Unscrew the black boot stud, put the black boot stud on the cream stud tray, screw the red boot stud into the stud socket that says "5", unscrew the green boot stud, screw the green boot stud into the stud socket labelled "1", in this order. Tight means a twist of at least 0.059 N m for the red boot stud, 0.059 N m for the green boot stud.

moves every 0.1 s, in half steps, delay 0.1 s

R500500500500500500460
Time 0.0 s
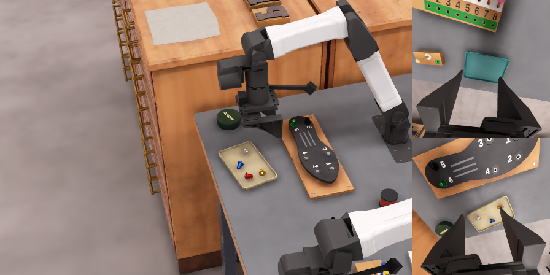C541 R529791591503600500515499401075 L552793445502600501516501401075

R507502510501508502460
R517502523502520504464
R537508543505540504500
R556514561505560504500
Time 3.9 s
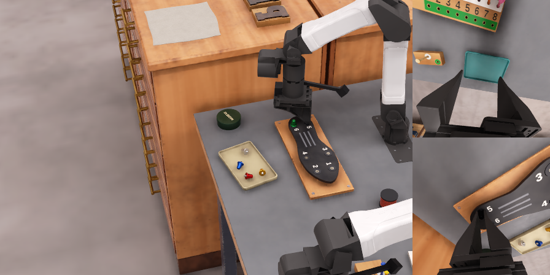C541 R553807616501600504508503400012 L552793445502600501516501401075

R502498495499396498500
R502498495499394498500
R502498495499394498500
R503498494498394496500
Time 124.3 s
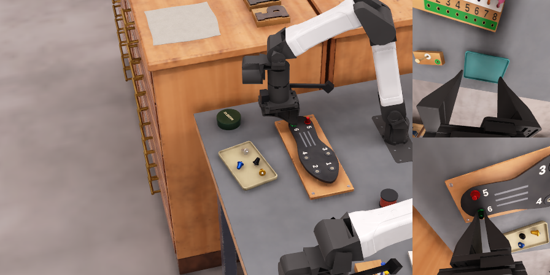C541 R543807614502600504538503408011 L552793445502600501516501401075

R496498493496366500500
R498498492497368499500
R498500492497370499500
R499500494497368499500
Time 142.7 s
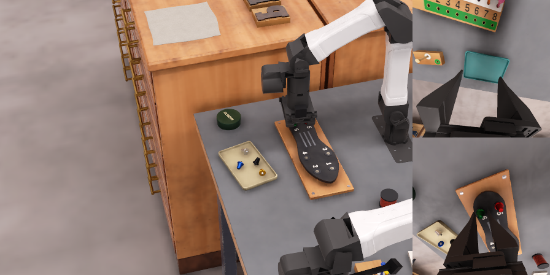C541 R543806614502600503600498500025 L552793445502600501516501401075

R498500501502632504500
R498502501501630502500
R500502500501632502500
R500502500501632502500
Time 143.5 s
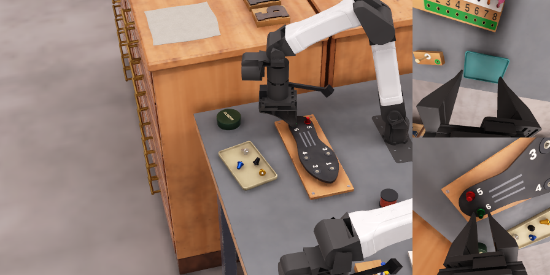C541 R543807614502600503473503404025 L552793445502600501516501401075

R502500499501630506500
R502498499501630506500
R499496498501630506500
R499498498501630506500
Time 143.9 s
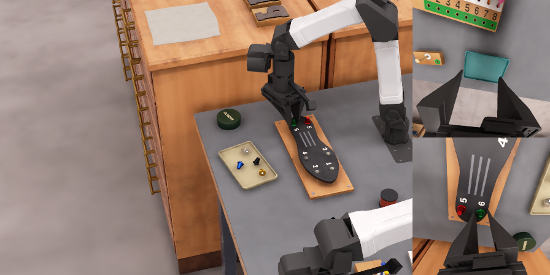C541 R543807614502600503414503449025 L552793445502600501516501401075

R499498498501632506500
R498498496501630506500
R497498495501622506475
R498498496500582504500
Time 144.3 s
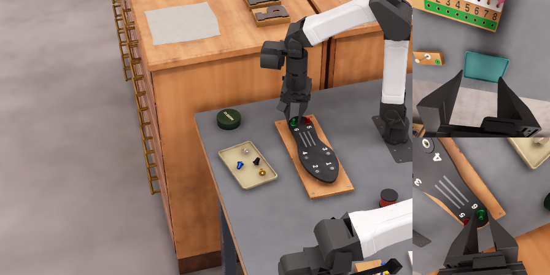C541 R543807613502600503408500540025 L552793445502600501516501401075

R500498496500538504500
hold
R498498496499494503500
R496500502498454501500
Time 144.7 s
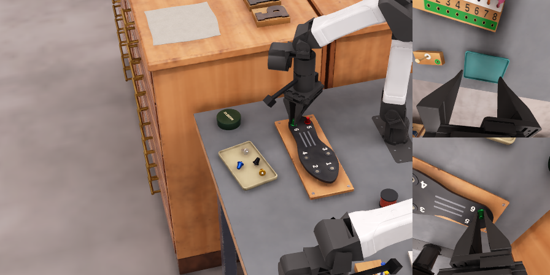C541 R543807613502600503422499562012 L552793445502600501516501401075

R495500507497410499500
R496500502497378495500
R500500496496370493500
R500500496495368496500
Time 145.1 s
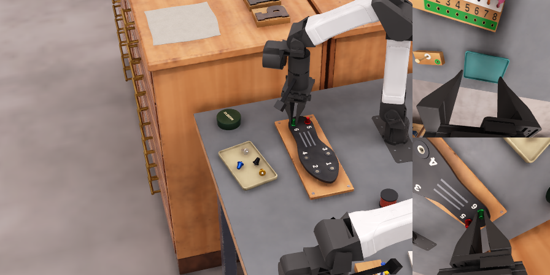C541 R543807613502600503402501519012 L552793445502600501516501401075

R498500496495368496500
R496500497495368496500
R496500497495368496500
R496500497495368496500
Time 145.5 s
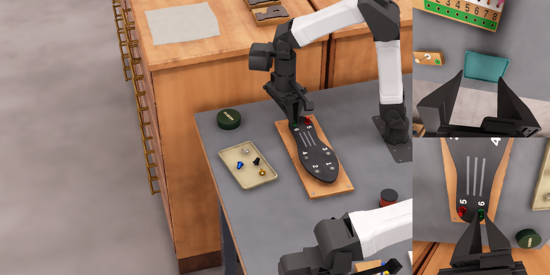C541 R544807613502600503422504438012 L552793445502600501516501401075

R495498496496368497500
R496498497496366497500
R498496496497368499500
R497496495497368499500
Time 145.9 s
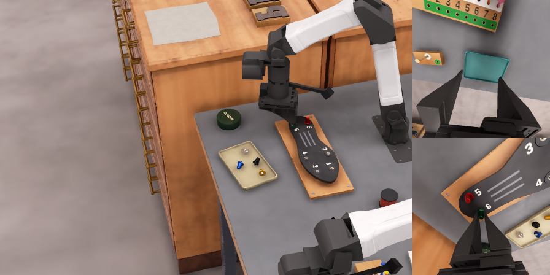C541 R543807613502600503508503400012 L552793445502600501516501401075

R496496493497368499500
R496496493499368498500
R498496492499368498500
R498496492497368499500
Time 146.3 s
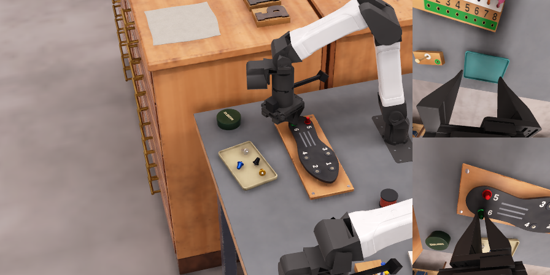C541 R543806614501600503574501433012 L552793445502600501516501401075

R498496492497368499500
R500498496497368499500
R502498499497378499500
R502498499499418498500
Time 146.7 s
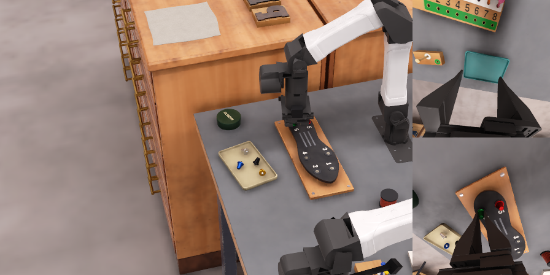C541 R542806614500600503597499522012 L552793445502600501516501401075

hold
R504498498498490501500
hold
hold
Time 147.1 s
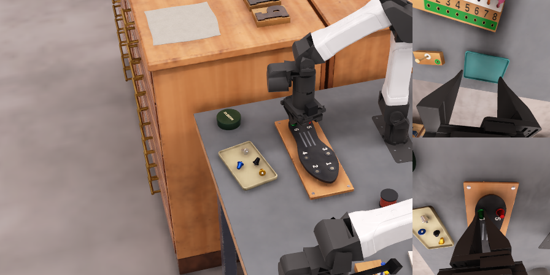C541 R542806614500600504589498546012 L552793445502600501516501401075

R504498498498498501513
hold
hold
hold
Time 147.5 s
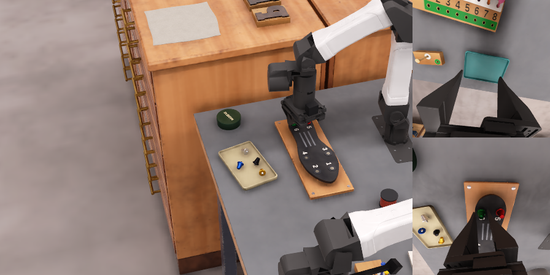C541 R542806614500600504589498546025 L552793445502600501516501401075

R504498498498506501500
R502498495497544499500
R502498492499590498500
R498498496500620500500
R497500499501630502500
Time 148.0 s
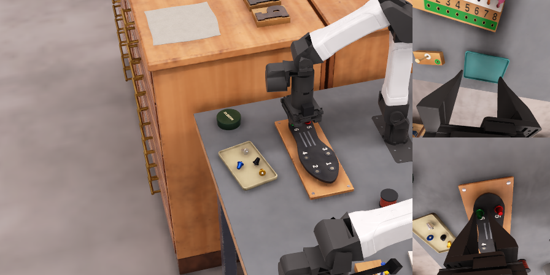C541 R543806613502600503599498510025 L552793445502600501516501401075

R497500499502630504500
R497502499501632502500
R498502501501634502500
R500502500501632502500
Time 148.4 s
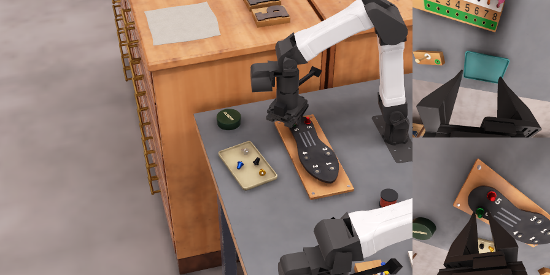C541 R543806613502600503573501431025 L552793445502600501516501401075

R499500498502634504500
R499502498502632504500
R499500498500632504500
R500500500500632504500
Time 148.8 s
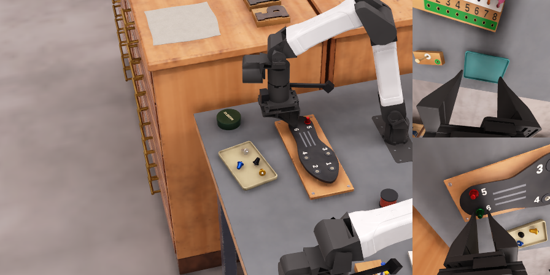C541 R543806613502600503506503400025 L552793445502600501516501401075

R500500500501632506500
R502500499501630506500
R502496499501634506500
R500494500501634506500
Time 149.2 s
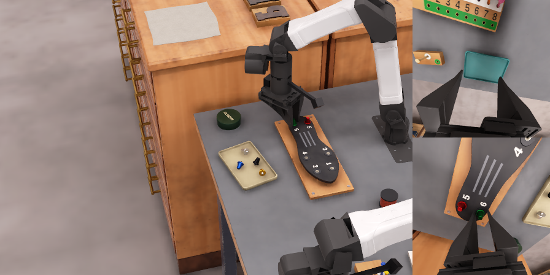C541 R543807613502600503421503439025 L552793445502600501516501401075

R500496500501634506500
R499498498501632506500
R498500496501630506500
R496500493501620506475
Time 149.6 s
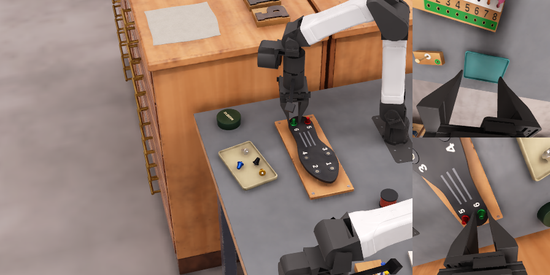C541 R543807613502600503401501511025 L552793445502600501516501401075

R498500496500582504500
R500498496499536503500
hold
R500498496499494503500
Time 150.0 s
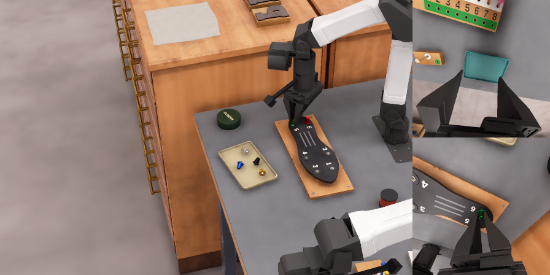C541 R543807613501600503421499562012 L552793445502600501516501401075

R496500502498456501500
R497500506497410499500
R498500501497380495500
R501500497496370493500
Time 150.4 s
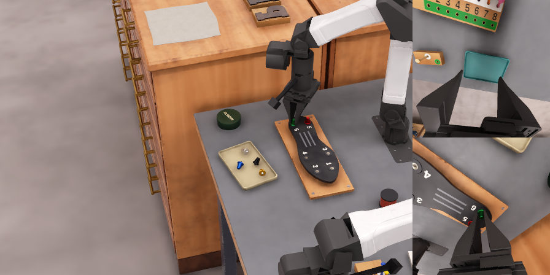C541 R543807613501600503404500529012 L552793445502600501516501401075

R499500498495368496500
R497500499495368496500
R496500500495370496500
R495500498496368497500
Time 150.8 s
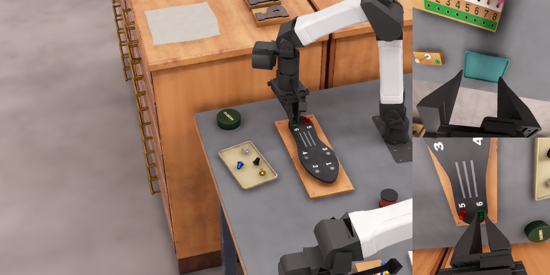C541 R544807613502600502411503455012 L552793445502600501516501401075

R495500498496370497500
R495500498496368497500
R495498498497368499500
R494496497498368501500
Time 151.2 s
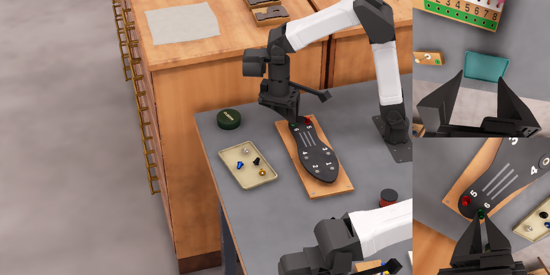C541 R544806613502600503486503401012 L552793445502600501516501401075

R494496497498368501500
R493498495498368501500
R494498494498368501500
R494498494497370499500
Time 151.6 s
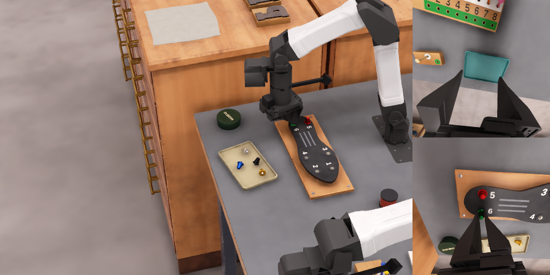C541 R543806614501600504567502425012 L552793445502600501516501401075

R496498493497368499500
R496500493497368499500
R498500496497368499500
R500500500496378497500
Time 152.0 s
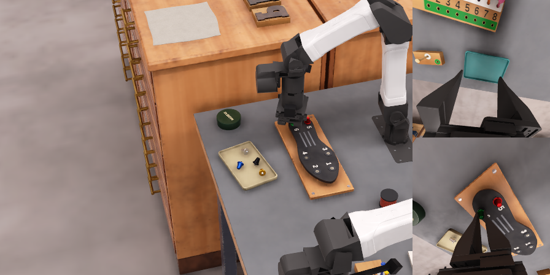C541 R542806614500600504600500490012 L552793445502600501516501401075

R501500497497418499500
R501500497498462501500
hold
hold
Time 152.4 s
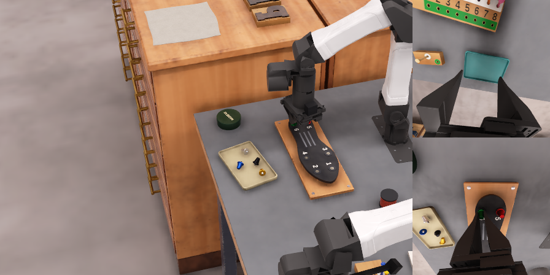C541 R542806614500600504589498545012 L552793445502600501516501401075

R502500499498498501513
hold
hold
hold
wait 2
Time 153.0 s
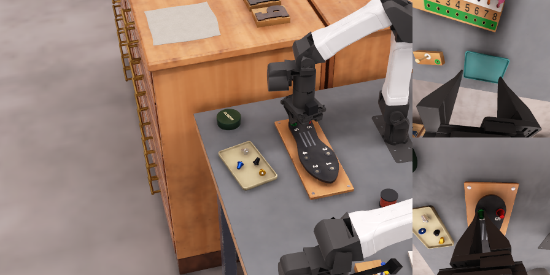C541 R542806614500600504589498546025 L552793445502600501516501401075

hold
hold
R501500497498506501500
R502500495498544501500
R501500493498588501500
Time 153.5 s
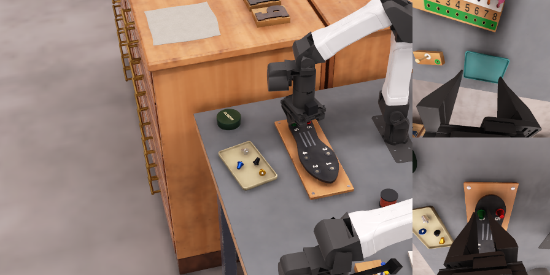C541 R543806614500600504593498537025 L552793445502600501516501401075

R495498496500618500500
R494498501501632502500
R496500502501632502500
R500502500499632503500
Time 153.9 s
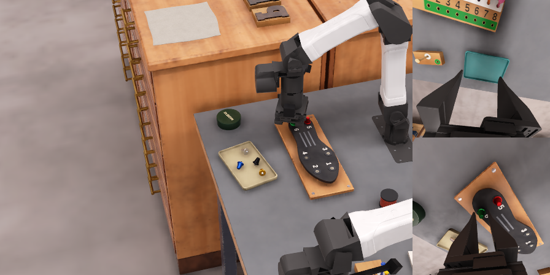C541 R543806614502600504595500468025 L552793445502600501516501401075

R501502502501632502500
R502502499501632502500
R501502497501632502500
R501502497502632504500
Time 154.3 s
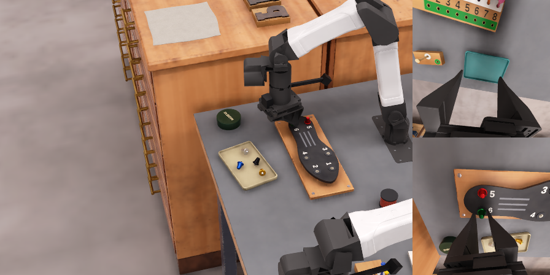C541 R543806614502600503537502407025 L552793445502600501516501401075

R499500498502632504500
R498498496501630506500
R496498497501632506500
R499498498501630506500
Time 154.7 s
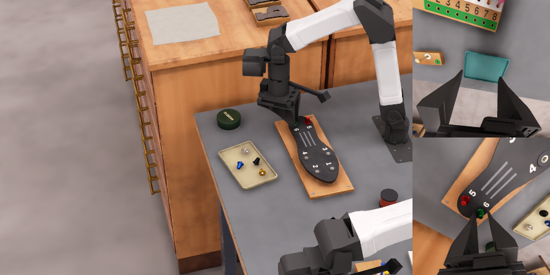C541 R543806613501600503453503412025 L552793445502600501516501401075

R502498499501632506500
R502496499501632506500
R500496500501634506500
R499498498501632506500
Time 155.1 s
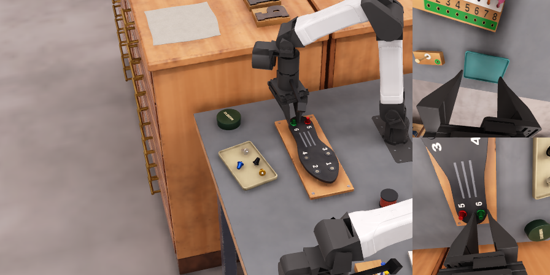C541 R543806613502600503401502489025 L552793445502600501516501401075

R499498494501630506500
R498498492500620504475
R500498496500580504500
R500500496499536503500
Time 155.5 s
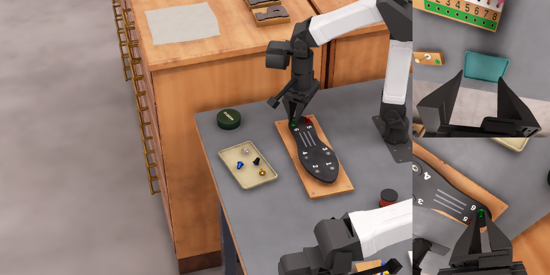C541 R543806612502600503417500556012 L552793445502600501516501401075

hold
R500500496499494503500
R498500501498454501500
R497500506497410499500
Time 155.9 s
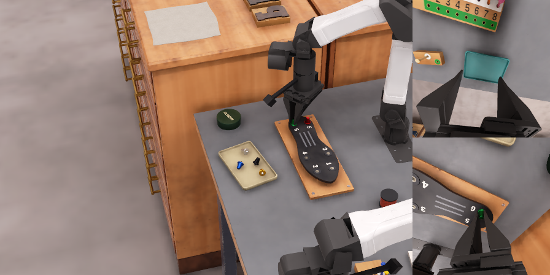C541 R543806613501600503417499555011 L552793445502600501516501401075

R500500500497378495500
R502500495496370493500
R500500496496368493500
R498500496495366496500
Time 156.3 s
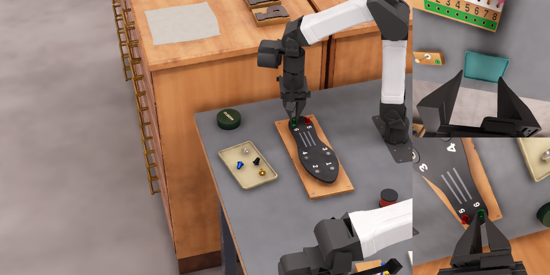C541 R544806613502600503403503476011 L552793445502600501516501401075

R496500497495368496500
R496500497495366496500
R495500498495368496500
R495500498496368497500
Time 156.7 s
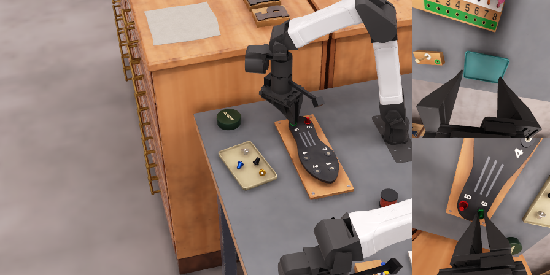C541 R544806613503600503455504411011 L552793445502600501516501401075

R496498497496368497500
R495496496497368499500
R494496494497368499500
R494498494497366499500
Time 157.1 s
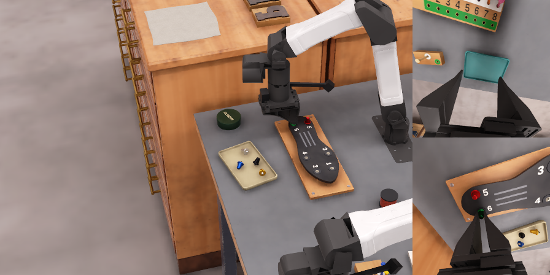C541 R543806613502600504539503408011 L552793445502600501516501401075

R494498494496368500500
R494498494496370500500
R496496493497368499500
R499496494497370499500
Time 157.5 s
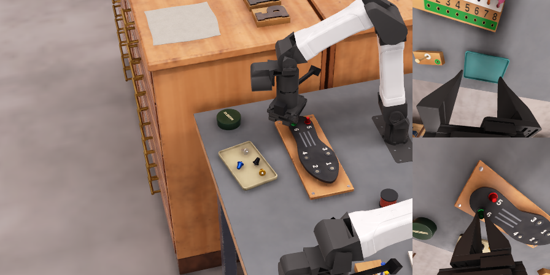C541 R543806614501600503592500460011 L552793445502600501516501401075

R503496496496370497500
R507494501495378496500
R502490499497418499500
R497486499
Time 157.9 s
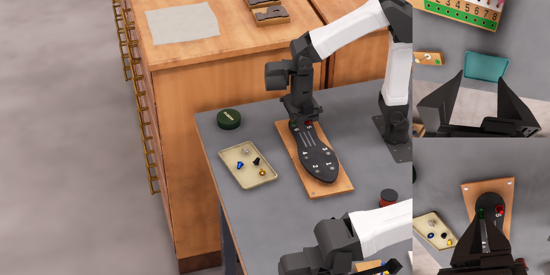C541 R543805614501600503592498539011 L552793445502600501516501401075

R497488499
R499492498498498501500
hold
hold
R494476501499500503500
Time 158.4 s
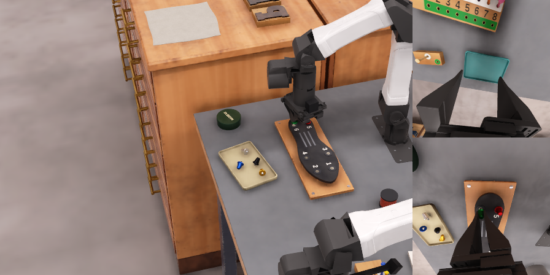C541 R543804614501600503589498546011 L552793445502600501516501401075

R496460497500498504500
R504454475500488504500
R519460451499476503500
R535476426500464500500
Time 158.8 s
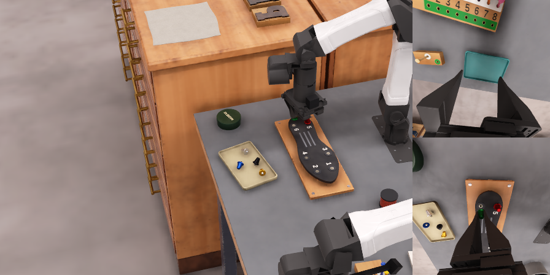C541 R544799611501600503587498550011 L552793445502600501516501401075

R546492413502458499500
R556502406502454499500
R558504407504454498500
R558498405504454498500
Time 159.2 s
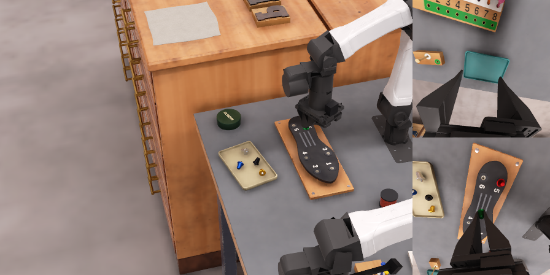C541 R551797594500600502570499572011 L552793445502600501516501401075

R554498407504456498500
R544504414503460501500
R535510426501464502500
R528518444503474501500
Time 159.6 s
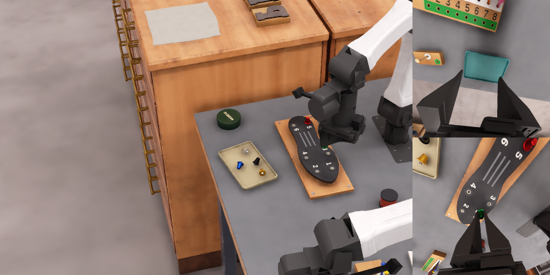C541 R560797575499600502546499589011 L552793445502600501516501401075

R522524465504482500500
R513528486
R505528497
R500522500
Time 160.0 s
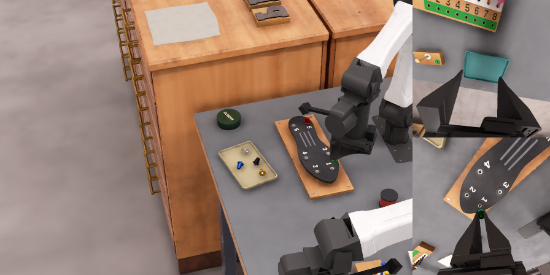C541 R563800569499600502536498593011 L552793445502600501516501401075

R499518503
hold
R499508503
hold
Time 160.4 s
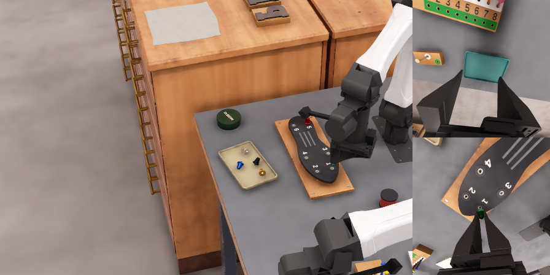C541 R563803569499600502536498593011 L552793445502600501516501401075

hold
R489502497499500498500
R485500492496500497500
R489506492494498494500
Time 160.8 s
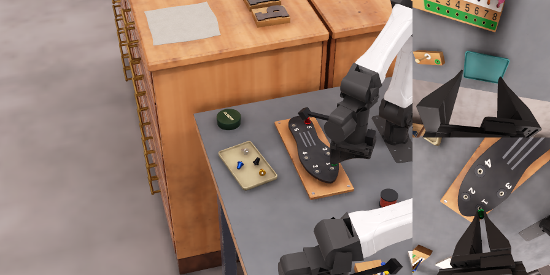C541 R563804569500600503536498593011 L552793445502600501516501401075

R496514497495500491500
R499518498
R499518498498500496500
R500516500
